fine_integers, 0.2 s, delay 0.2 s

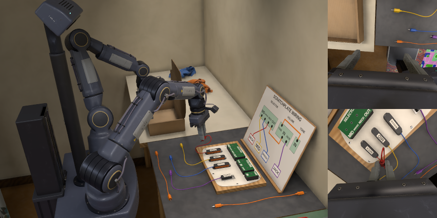R 504 161 132, 11 -8 -99, -64 -77 -1, 12. L 288 360 198, 8 0 -100, 0 -100 0, 110. Base. Camera 160 -1200 975, 11 89 -44, 98 -17 -8
50383,16057,13222,29117,-10462,2114,1238,28846,35983,19825,31372,-39,1297,11000,0,0,0

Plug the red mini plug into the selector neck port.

56116,12627,11675,29310,-5036,7259,0,28858,35985,19830,31381,-39,1305,11000,6,-18,-1
